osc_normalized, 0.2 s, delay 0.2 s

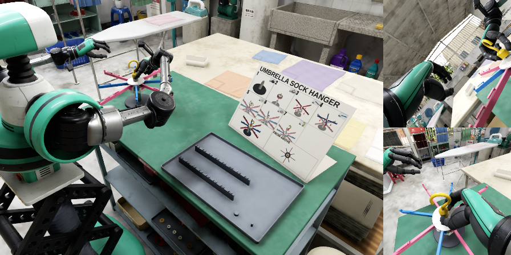R 560 137 1007, -46 49 -74, 73 68 0, 24, tips 15 26 124, 24 67 125, 7 64 126, -10 40 66, -22 39 60. L 543 334 1073, 83 -18 -52, -42 41 -81, 18, tips 15 -30 125, 24 -63 125, 6 -63 125, -10 -40 66, -21 -39 60. Base. Camera -176 -811 1578, 61 50 -61, 63 -77 0

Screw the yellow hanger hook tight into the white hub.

[-0.005, -0.002, -0.002, 0.007, 0.005, -0.280, 0.82, 0.000, 0.027, -0.005, -0.002, -0.006, -0.001, 0.004, -0.032, -0.007, 0.000, 0.000, 0.000, 0.000, 0.000, 0.000, 0.000, 0.000, 0.000, 0.000, 0.000, 0.000, 0.63, 0.000, 0.000, 0.000, 0.000, 0.000, 0.000, 0.000, 0.000, 0.000, 0.000, 0.000, 0.000, 0.000, 0.000, 0.000, 0.000, 0.000, 0.000]
